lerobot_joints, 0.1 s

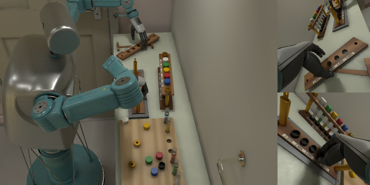R joints 125 5 -107 118 67 -83 117, 446 29 33, 1 -1 -100, 100 -1 1, 19, tips 14 28 124, 21 63 126, 4 63 125. L joints 109 86 -93 97 117 -66 -47, 483 424 48, 0 0 -100, -61 80 0, 68, tips 15 -5 124, 21 -88 126, 5 -88 125. Torso joints 191. Base. Camera 367 -965 1066, 6 70 -72, 100 -8 0
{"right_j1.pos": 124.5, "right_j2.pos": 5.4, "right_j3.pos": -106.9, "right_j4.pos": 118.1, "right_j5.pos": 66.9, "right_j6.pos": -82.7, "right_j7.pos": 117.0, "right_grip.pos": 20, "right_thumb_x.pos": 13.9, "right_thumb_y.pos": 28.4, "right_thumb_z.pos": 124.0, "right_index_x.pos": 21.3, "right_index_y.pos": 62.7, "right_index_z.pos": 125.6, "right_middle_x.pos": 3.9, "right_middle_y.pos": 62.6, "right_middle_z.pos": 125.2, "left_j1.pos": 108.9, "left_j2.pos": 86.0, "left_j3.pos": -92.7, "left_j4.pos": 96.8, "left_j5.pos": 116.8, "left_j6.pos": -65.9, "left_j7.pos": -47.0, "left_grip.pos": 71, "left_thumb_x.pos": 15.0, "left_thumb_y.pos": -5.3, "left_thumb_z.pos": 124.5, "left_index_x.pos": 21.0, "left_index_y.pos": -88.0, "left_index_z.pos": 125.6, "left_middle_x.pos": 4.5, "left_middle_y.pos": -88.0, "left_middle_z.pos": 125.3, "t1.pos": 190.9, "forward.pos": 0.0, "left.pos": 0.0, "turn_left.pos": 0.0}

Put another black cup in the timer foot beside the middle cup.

{"right_j1.pos": 124.5, "right_j2.pos": 5.4, "right_j3.pos": -106.9, "right_j4.pos": 118.1, "right_j5.pos": 66.9, "right_j6.pos": -82.7, "right_j7.pos": 116.9, "right_grip.pos": 22, "right_thumb_x.pos": 14.9, "right_thumb_y.pos": 28.0, "right_thumb_z.pos": 123.8, "right_index_x.pos": 20.3, "right_index_y.pos": 64.7, "right_index_z.pos": 125.6, "right_middle_x.pos": 4.0, "right_middle_y.pos": 63.5, "right_middle_z.pos": 125.3, "left_j1.pos": 108.9, "left_j2.pos": 86.0, "left_j3.pos": -92.7, "left_j4.pos": 96.8, "left_j5.pos": 116.8, "left_j6.pos": -65.9, "left_j7.pos": -47.0, "left_grip.pos": 70, "left_thumb_x.pos": 15.1, "left_thumb_y.pos": -6.0, "left_thumb_z.pos": 124.4, "left_index_x.pos": 20.9, "left_index_y.pos": -87.6, "left_index_z.pos": 125.5, "left_middle_x.pos": 4.6, "left_middle_y.pos": -87.5, "left_middle_z.pos": 125.3, "t1.pos": 190.9, "forward.pos": 0.0, "left.pos": 0.1, "turn_left.pos": 0.0}
